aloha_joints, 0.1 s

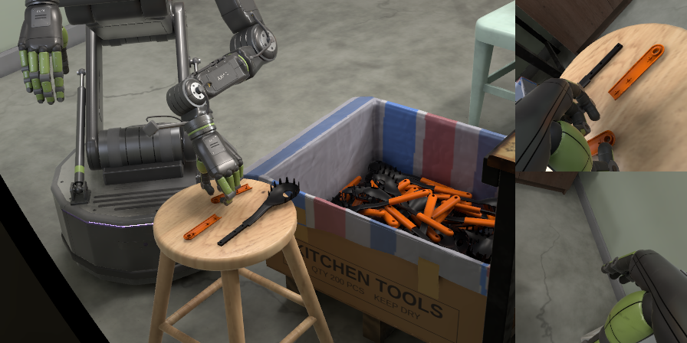R joints 107 26 -102 98 -112 73 -102, 545 -58 768, 0 -1 -100, 100 0 0, 96, tips 15 -12 123, 21 106 124, 4 106 125, -13 107 122, -28 104 102. L joints 23 20 -37 88 -5 -81 67, 519 202 457, 0 0 -100, -85 -53 0, 17, tips 17 -24 106, 17 -69 107, 7 -44 74, -10 -40 66, -21 -39 60. Torso joints 156. Camera 1905 240 1379, -85 3 -53, 8 99 -7
[0.403, 0.346, -0.648, 1.540, -0.083, -1.406, 1.177, 0.18, 0.017, -0.024, 0.106, 0.017, -0.069, 0.107, 0.007, -0.044, 0.074, -0.010, -0.040, 0.066, -0.021, -0.039, 0.060, 1.862, 0.451, -1.783, 1.718, -1.956, 1.276, -1.784, 1.00, 0.015, -0.012, 0.123, 0.021, 0.106, 0.124, 0.004, 0.106, 0.125, -0.013, 0.107, 0.122, -0.028, 0.104, 0.102, 0.156]

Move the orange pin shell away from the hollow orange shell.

[0.402, 0.345, -0.648, 1.537, -0.085, -1.403, 1.178, 0.18, 0.017, -0.024, 0.107, 0.017, -0.069, 0.107, 0.007, -0.044, 0.074, -0.010, -0.041, 0.065, -0.021, -0.039, 0.060, 1.862, 0.451, -1.783, 1.718, -1.956, 1.276, -1.784, 1.00, 0.015, -0.012, 0.123, 0.021, 0.106, 0.124, 0.004, 0.106, 0.125, -0.013, 0.107, 0.122, -0.028, 0.104, 0.102, 0.156]
